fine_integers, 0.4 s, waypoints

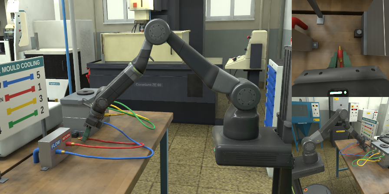R 754 0 26, 46 1 -89, 3 -100 0, 17. Base. Camera 278 1255 527, 14 -96 -23, -99 -14 -3
75365,7,2577,-30420,-379,-7495,1661,0,0,0

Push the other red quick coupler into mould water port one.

71082,-2620,13178,-30616,675,-7340,0,14,0,-4
